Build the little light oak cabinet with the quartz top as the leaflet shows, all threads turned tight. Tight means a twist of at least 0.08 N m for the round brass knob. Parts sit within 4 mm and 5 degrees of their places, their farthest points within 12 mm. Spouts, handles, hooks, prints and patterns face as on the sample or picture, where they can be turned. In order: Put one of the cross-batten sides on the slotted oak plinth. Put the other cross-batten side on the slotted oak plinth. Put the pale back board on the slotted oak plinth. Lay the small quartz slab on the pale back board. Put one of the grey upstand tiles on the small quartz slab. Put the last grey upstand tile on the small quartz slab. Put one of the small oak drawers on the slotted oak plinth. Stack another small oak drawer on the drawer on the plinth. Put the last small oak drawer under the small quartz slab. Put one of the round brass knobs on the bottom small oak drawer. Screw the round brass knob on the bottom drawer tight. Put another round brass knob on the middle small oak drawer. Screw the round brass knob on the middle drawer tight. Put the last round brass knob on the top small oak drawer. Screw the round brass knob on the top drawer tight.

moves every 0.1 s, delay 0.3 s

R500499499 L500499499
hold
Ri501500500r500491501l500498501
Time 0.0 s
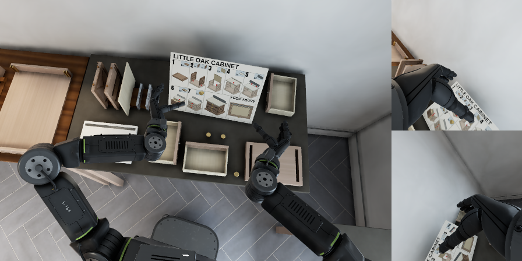C571 R560682319479523595595526514080t513490603i518589604m503590605r489590602l476588586e593661217 L485700353567524571573496432081t513510603i518411604m503410605r489410602l476412586e405669287

Rm501500500r500464495l502480506
R499500498i502500500m502500500r502446473l505455497
Rr502456456l506448473
Rl504466460
hold
Rl500500487
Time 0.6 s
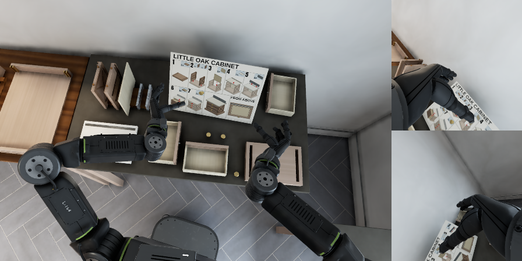C571 R560682319479523595595526514080t513490603i519589604m504590605r489567602l477576590e593661217 L485700353567524571573496432081t513510603i518411604m503411605r489410602l476412586e405668287

Rr500500498l501500498
Rr500500498l500500498 B501503500
B502511500
Rr500500498 L498500499 B504522499
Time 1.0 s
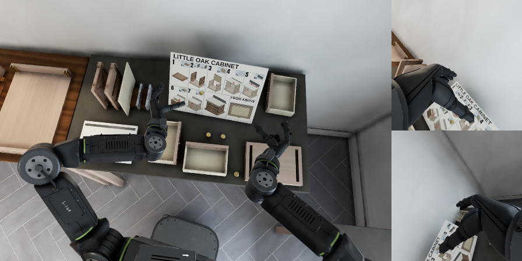C571 R560682319479523595595526514080t513489603i520589604m505590605r491533559l482532552e593661217 L485700353567524571573496432081t513510603i518411604m503410605r489410602l476412586e405668287

B506533499
B508543499
Rr500500499 B509551499
B510558499
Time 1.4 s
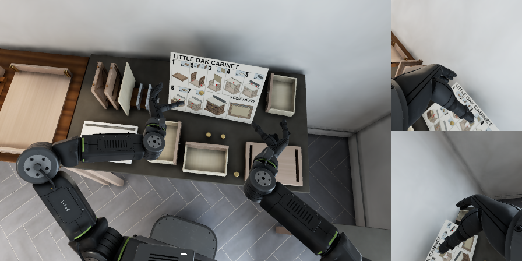C571 R558682320479523595595527514080t513489603i520589604m505590605r491533557l482533551e590661219 L483699354567524571573497432081t513510603i518411604m503411605r489410602l476412586e402669289

B511563499
B512566499
R499499499 B512567498
B512566498
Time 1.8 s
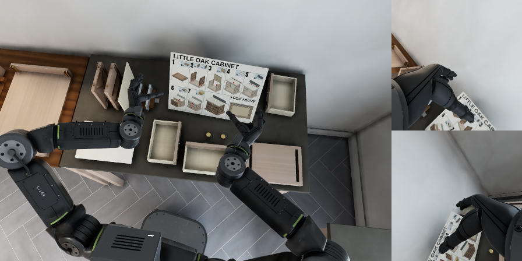C571 R539682330480524595595526514080t513489603i520589604m505590605r491533556l482532550e571661228 L464700364567524570573496432081t513510603i518411604m503410605r489410602l476412586e384669299

B512564498
B511559499
B509551499
B508542499
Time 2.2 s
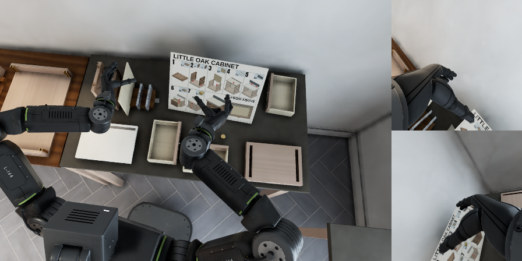C571 R515682342480524595596526513080t513489603i520589604m505590605r491533556l482532550e547661240 L440700377567524570573496431081t513510603i518411604m503411605r489410602l476412586e360669312

B506533499
B504523500
B502512500
hold
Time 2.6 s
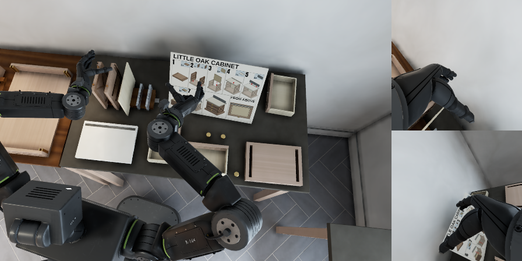C571 R494682353481524595596526513080t513489603i520589604m505590605r491533556l482532550e528661250 L420700387568524570572496431081t513510603i518411604m503410605r489410602l476412586e340668322

hold
hold
hold
hold
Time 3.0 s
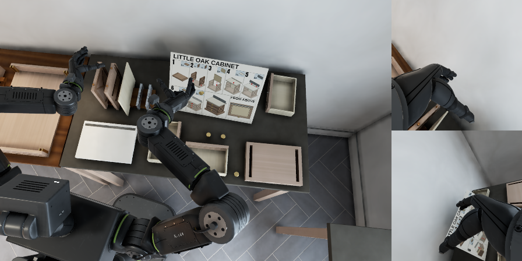C571 R489682355481524595596526513080t513489603i520589604m505590605r491533556l482532550e522661253 L415700390568524570572496431081t513510603i518411604m503410605r489410602l476412586e335668325

Rt500501500i500497501m500499500 L498502500496500499500
Rt500506501i500491501m500493500 L501505499491500498500
Rt500511501i500486501m500488500 L503508498485501497500
Rt500515501i500488500m500488500 L504510497481501495500
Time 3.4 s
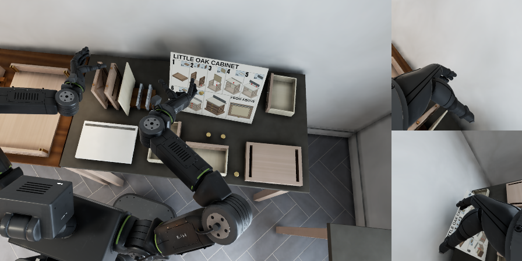C571 R491682355481523595596526513080t513489603i520589604m505590605r491533556l482532550e522661253 L416700390567524570572497431081t513510603i518411604m503411605r489410602l476412586e335669325

Rt500513500i500490500m500488500 L504511497478501494500
Rt500512500i500489500m500488500 L503512497477501493500
Rt500513500i500489500m500488500 L502512498477502493500
Rt500513500i500489500m500488500 L502512498478502493500
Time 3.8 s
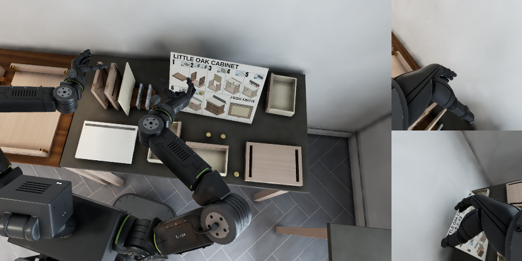C571 R490682355481523595596526513065t513500605i520576606m505579605r491533556l482532550e522661253 L416702390569532565572484432081t513510603i518411604m503411605r489410602l476412586e334669325

Rt500507499i500498499m500497499 L502512498478502492500e497505502
Rt502524493i499488497m500489496r500500498l501501498 L501512498478502491500e496506502
Rt500501500i500497500m500496500r500501499l501500500 L501512498479502490500
Rt501510498i500493499m500493499l500500499 L500512497479502489500
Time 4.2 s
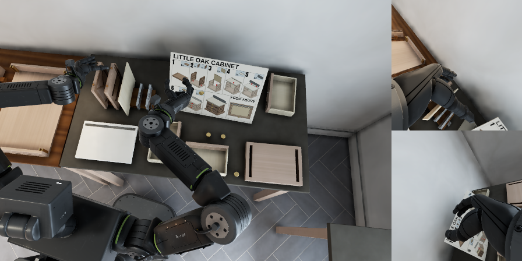C571 R490682355481523595596526513036t513515605i520563606m505565605r491533556l482532550e522661253 L417707389573542554568460439081t513510603i518411604m503411605r489410602l476412586e333670326

Rt503524489i499485496m499486496r500501498l500500499 L500512497479502489500
Rt499494502i500502501m500501501r500500501l500500501 L499512497479501488500
Rr500500501l500500501 L499511497480501488500
L499511497481501487500
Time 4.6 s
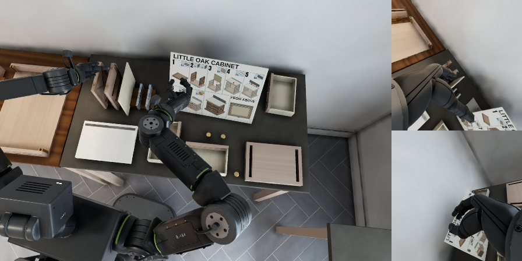C571 R490682355481523595596526513017t513527602i519556604m505558604r491534555l482533549e522661253 L418711388578546543563441449081t513510603i518411604m503411605r489410602l476412586e331673326

L498511497481501487500
Rt500497500 L498512497481500486500
L497511497481500486500
L497511496482499485500
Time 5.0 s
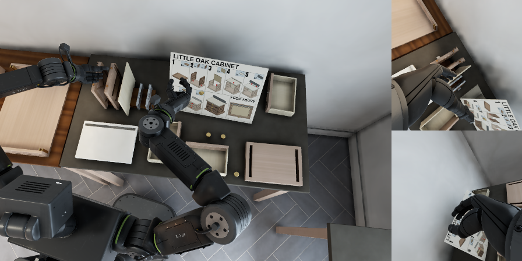C571 R490682355481523595596526513022t512523604i520557605m505557605r492534556l482533550e522661253 L418716387586542529550420467081t513510603i518411604m503411605r489410602l476412586e328678328

L497511496482499485500
L498511496482498484500
L497511496482498484500
L497511496483497484500
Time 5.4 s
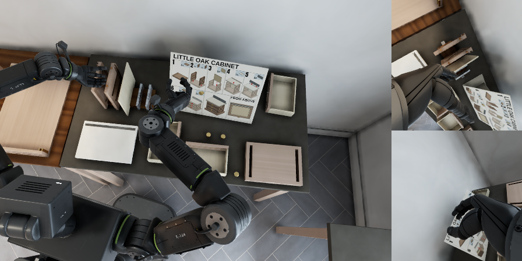C571 R490682355481523595596526513025t512520604i520558606m505558605r492534556l482533550e522661253 L418720386592533521536408487081t513510603i518411604m503411605r489410602l476412586e325685330

L497511495484497484500
R499501500 L497510495484496484500e491517498
R497510505500502504500 L497510495484495484500
R494522513499505508500 L497510495484494484500
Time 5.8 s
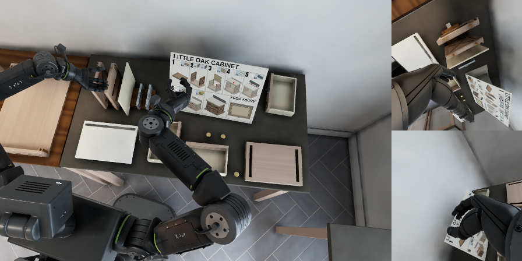C571 R490682355481524595596526513025t512520604i520558606m505558605r492534556l482533550e522661253 L417723385597519518518402509081t513510603i518411604m503411605r489410602l476412586e322693330

R491536522499509513500 L497511495484494484500
R488545528498511516500 L496511495484494484500
R485549530498512519500e481508551 L496510495484493484500
R483549529498513520500e479511550 L496509495484492484500
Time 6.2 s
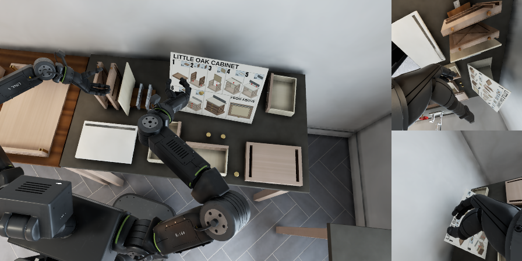C571 R489685357482523596595530511025t512520604i520558606m505558605r492534556l482533550e521661256 L416726383598504521498404528081t513510603i518411604m503410605r489410602l476412586e318699329

R483546527498513520500e479514547 L497508494484492484500
R483543524498513520500e481518544 L497508494485491484500
R482540523498512520500e482520540 L497508494485491485500
R482537521498513521500e483521536 L497508494485490486500
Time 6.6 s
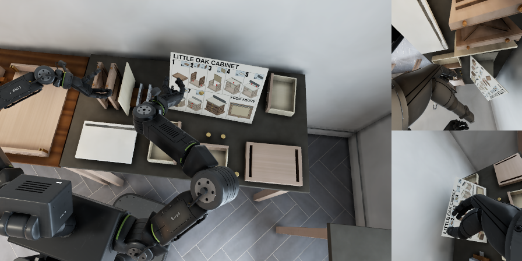C571 R485701368490522597587549497025t512520604i520558606m505558605r492534556l482533550e515663273 L415730383595490530477414545081t513510603i518411604m503410605r489410602l476412586e315705327

R481534519498513521500e483521532 L497507494484490486500
R481531517498513520500 L497507494484489486500
R481529516499512520500 L497506495484489487500
R481526514499512520500 L496506494484489487500
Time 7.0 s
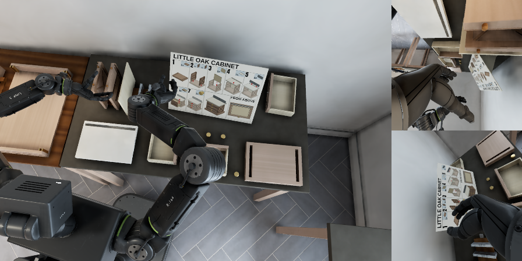C571 R479716377500523597571568484026t512520604i520558606m505558605r492534556l482533550e509669287 L414732382588480543457429556081t513510603i518411604m503410605r489410602l476412586e311711324

R481523513498512520500 L497505495484488488500
R481521511498513520500 L497505495484488488500
R481518510498513520500 L497504495484488489500
R481516508498513521500 L496504495484488490500
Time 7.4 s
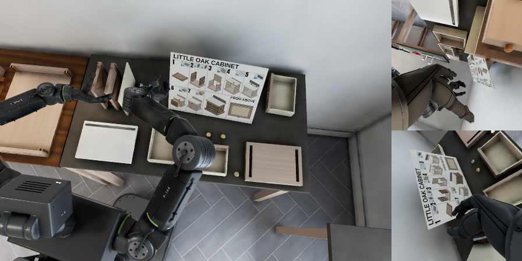C571 R472727383509526596549582473026t512520604i520558606m505558605r492534556l482533550e503676296 L412735381578477559439449561081t513510603i518411604m503410605r489410602l476412586e309716321

R480514507498512521500 L495503496483487490500
R480512506499512520500 L496503496483487491500
R480510505499512520500 L496502497482487491500
R480508505499513520500 L496501497482488491500
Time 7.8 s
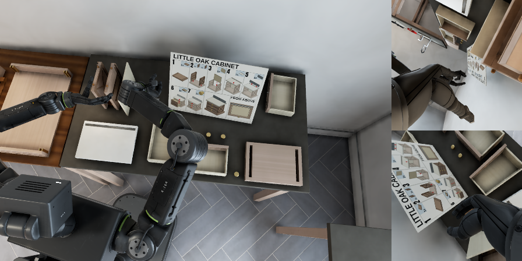C571 R467733387516531594527590465026t512520604i520558606m505558605r492534556l482533550e499683302 L410736380567479572426468559081t513510603i518411604m503410605r489410602l476412586e306721318

R481506504498513521500 L495500497481488492500
R481505503498513520500 L495499497481488493500
R481503502498512520500 L493498497481488493500e506549482
R481502501498512520500 L491497498481488493500e510551482
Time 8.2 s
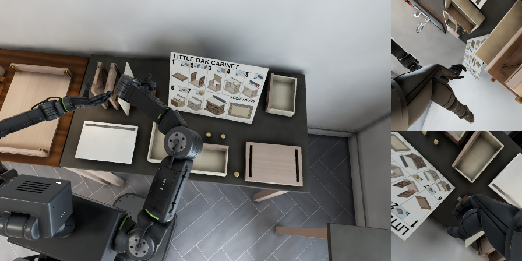C571 R459738389522539589495592461026t512520604i520558606m505558605r492534556l482533550e496688306 L408738380551491586414491550081t513510603i518411604m503410605r489410602l476412586e304726314

R480500501498512520500 L489496500481488494500e512543485
R480499501499513520500 L489495501480489494500e512532490
R480499501499513520500 L488493501480490495500
R480499501499513521500 L488492501479490495500
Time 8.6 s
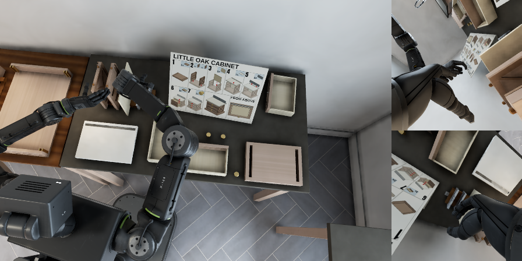C571 R452740391525547584468586462026t512520604i520558606m505558605r492534556l482533550e494692308 L406738380539508592408509538081t513510603i518411604m503410605r489410602l476412586e305741308

R480499501498512521500 L487489501479491495500
R480498501498512521500 L485488501478491496500
R479498501498512520500 L483486502478493496500
R480498501498512519500 L482485502479494496500
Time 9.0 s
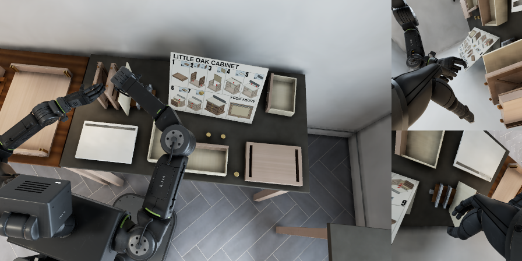C571 R445740391526555579442575467026t512520604i520558606m505558605r492534556l482533550e492695309 L401737381528529591405522523081t513510603i518411604m503410605r489410602l476412586e308749306

R485498500499509513500 L487488501486496497500
hold
L499497498498499500500
L501499498
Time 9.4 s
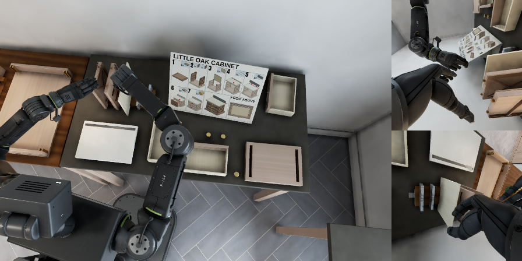C571 R437740392523563574422558476026t512520604i520558606m505558605r492534556l482533550e491698310 L395734382522551583405531507081t513510603i518411604m503410605r489410602l476412586e307745308

hold
hold
hold
R501499497 L501499498
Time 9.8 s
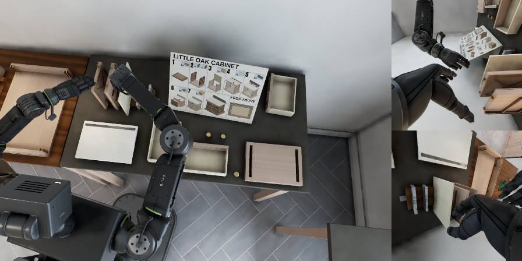C571 R435740392523565573418553479026t512520604i520558606m505558605r492534556l482533550e491698310 L393733382521556580405532503081t513510603i518411604m503410605r489410602l476412586e307743308

R502499496 L502499497
hold
hold
hold
hold
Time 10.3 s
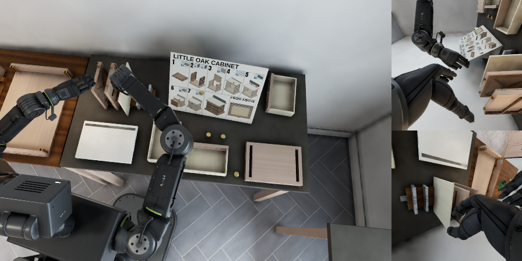C571 R436740392523564573418553479026t512520604i520558606m505558605r492534556l482533550e491698310 L393733381521556580405532503081t513510603i518411604m503410605r489410602l476412586e307743308

R492499500500504507500 L492493500493499499500
R484500501499508514500 L484486502486498497500
R476501502498512519500 L479481502482497497500
R474503503498513521500 L481482501485497497500e496485505
R471506504498513521500e489510505 L488488500490498498500
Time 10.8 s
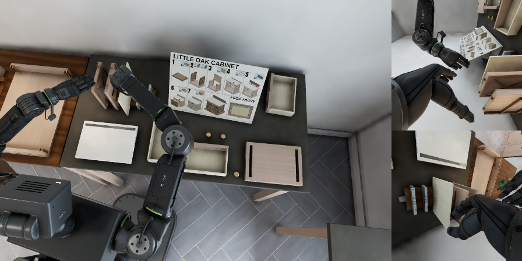C571 R435740392523565573417552480026t512520604i520558606m505558605r492534556l482533550e491698310 L393732381521557579405532502081t513510603i518411604m503410605r489410602l476412586e307743308

R469509505499513521500 L495494499
R466511506499513520500
R465515506499512519500
R466515505499510517500
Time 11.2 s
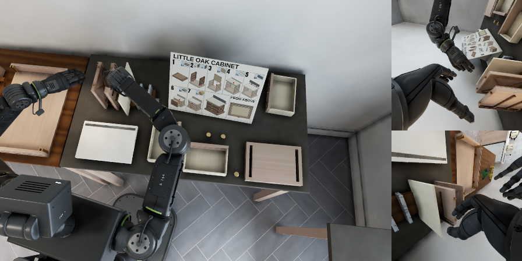C571 R425742394516572567404527494026t512520604i520558606m505558605r492534556l482533550e489702312 L386727382521571567407535492081t513510603i518411604m503410605r489410602l476412586e305737310

R471514504499508514500
R482509502500505509500
R492504500
hold
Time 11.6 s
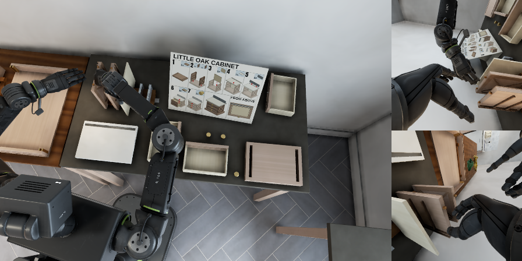C571 R412747396509576564400506507026t512520604i520558606m505558605r492534556l482533550e483706314 L386727382521571567407535492081t513510603i518411604m503410605r489410602l476412586e305736310

hold
hold
R504507502
R506514505500501500500
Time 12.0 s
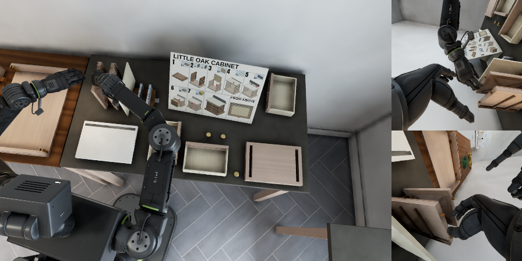C571 R409749397507577564401500510026t512520604i520558606m505558605r492534556l482533550e480708314 L386727382521571567407535492081t513510603i518411604m503410605r489410602l476412586e305736310

R506522506e494520501
R505524506e493526501
R503525505
R502523504
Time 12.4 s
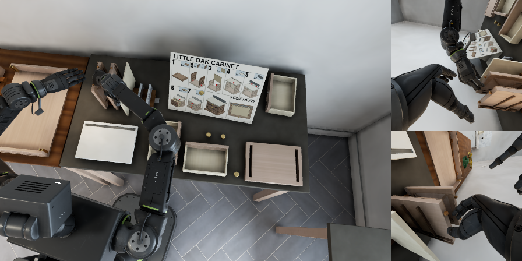C571 R410752398507577564401500511026t512520604i520558606m505558605r492534556l482533550e480710314 L386727382521571567407535492081t513510603i518411604m503410605r489410602l476412586e305736310

R501515502
hold
R501501498
hold
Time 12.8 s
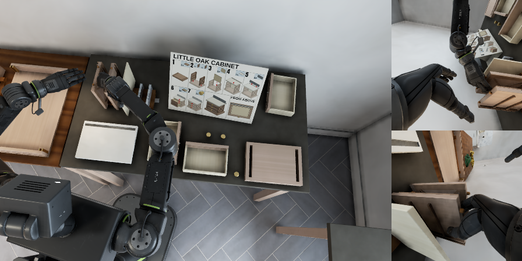C571 R411759400507577564401500511026t512520604i520558606m505558605r492534556l482533550e478718315 L386727382521571567407535492081t513510603i518411604m503410605r489410602l476412586e305736309

hold
Rt500503500i500496500m500498500
Rt500505500i500494500m500495500
Rt500505500i500494500
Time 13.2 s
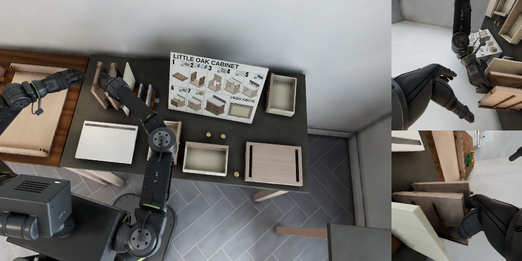C571 R411761401508577564401500511026t512520604i520558606m505558605r492534556l482533550e478719315 L386727382521571567407535492081t513510603i518411604m503410605r489410602l476412586e305736309

Rt500505500i500494500m500495500
Rt500504500i500494500m500495500
Rt500504500i500494500m500495500
Rt500504500i500493499m500495500
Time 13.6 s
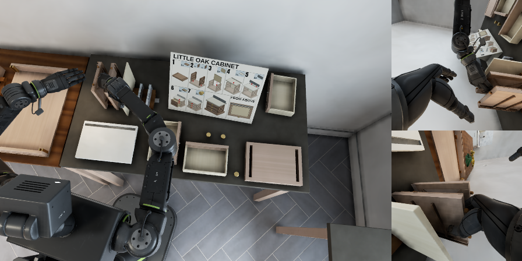C571 R411761401508577564401500511017t512524604i520553606m505554605r492534556l482533550e478719315 L386727382521571567407535492081t513510603i518411604m503410605r489410602l476412586e305736310

Rt500499500i500499499m500495500
Rm500495500
Rt501507498i499496499m500499499
Rt501516496i499492498m500497498r500500498l501500498
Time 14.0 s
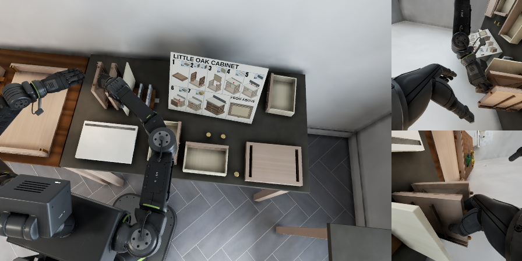C571 R411761401507577564401500511009t512526605i520548606m505549605r492534556l482533550e478719315 L386727382521571567407535492081t513510603i518411604m503410605r489410602l476412586e305736310

Rt502523493i498489497m499494496
R500497498t502522492i498488495m499491495r500500497
R500488498i497487495l501500498
R500475498r500500498
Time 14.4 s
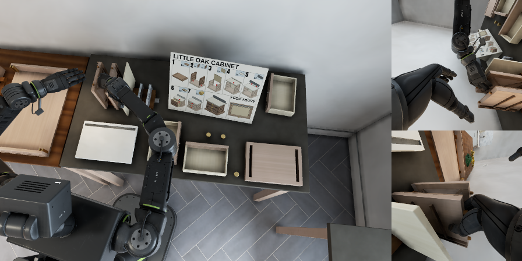C571 R411761401508577564401500511008t513527605i520547606m505548605r492534555l482533549e478719315 L386727382521571567407535492081t513510603i518411604m503410605r489410602l476412586e305736310

R501462498r500500498l500500498
R502454496r500500498l500500498
R504446493
R505440488500499500500r500500498l500500498
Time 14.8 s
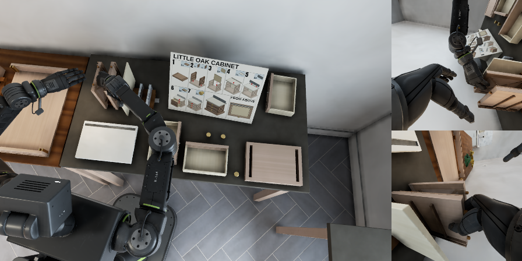C571 R411757401507577564401500511007t513528605i520547606m505547605r492534552l483533547e478717315 L386727382521571567407535492081t513510603i518411604m503410605r489410602l476412586e305736310

R505436481499499500500
R504436474499498500500
R507438467498497500500r500501498l500501499
R514442464497495500500
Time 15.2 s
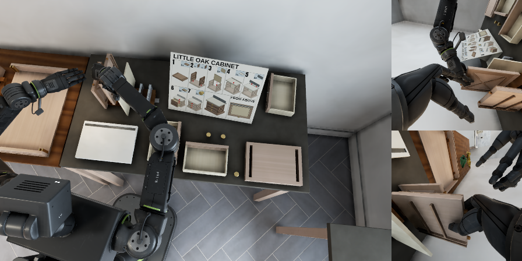C571 R412739399507577564401500511007t513528605i520547606m505547605r492534550l482533545e480708314 L386727382521571567407535492081t513510603i518411604m503410605r489410602l476412586e304736309

R530453467496494500500
R545467473495492500500
R557489483494491500500
R560509493494491500500i497486494m500492496r500501499l500501499
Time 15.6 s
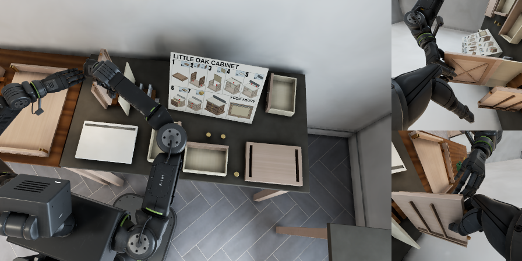C571 R414718389505578562400501507007t513528605i520547606m505547605r492535548l482534544e487697311 L386727382521571567407536492081t513510603i518411604m503410605r489410602l476412586e305736309

R551532500494491500500
R537547504495492500500
R521551504495493500500
R510543503496495500500
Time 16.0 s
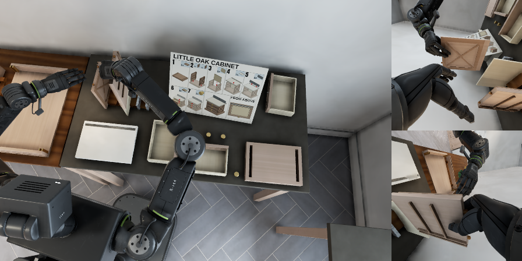C571 R430714383499581558400501498007t513528605i521547606m505547605r492535548l482534543e500697307 L386727382521571567407535492081t513510603i518411604m503410605r489410602l476412586e305736310

R504527500
hold
hold
hold
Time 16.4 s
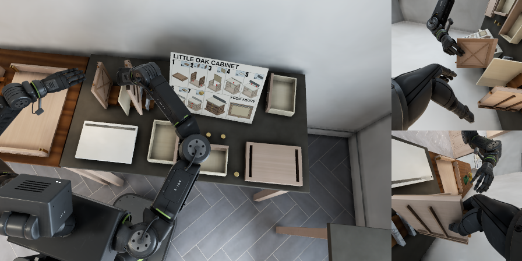C571 R439732385494585552401500489007t512528605i522546606m505548605r492535547l482535543e504708306 L386727382521571567407535492081t513510603i518411604m503410605r489410602l476412586e304736309

hold
B500499500
B500495499
B499487496
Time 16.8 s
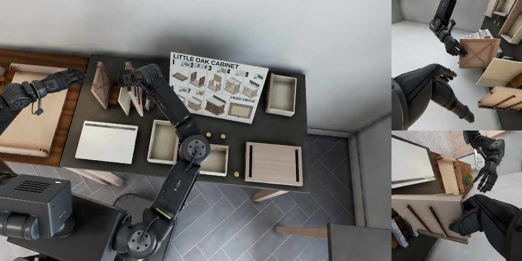C571 R440734385494585552401500488007t512528605i522546606m505548605r492535547l482535543e504709306 L386727382521571567407535492081t513510603i518411604m503410605r489410602l476412586e304736309

B498478494
Rt503521492i495486494r499501500 B496468491
B496460489
B495452486
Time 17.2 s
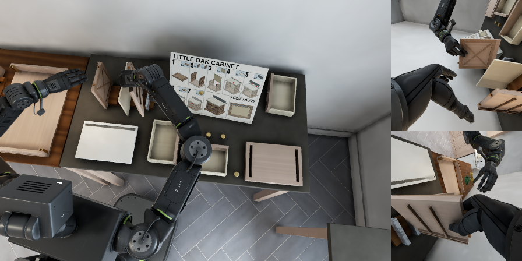C571 R443734384495585552401501489007t512528605i522546606m505548605r492535547l482535543e506709305 L389728382522571567407536493081t513510603i518411604m503410605r489410602l476412586e307736309

B494445484
B493438482
B493434481
B492430480
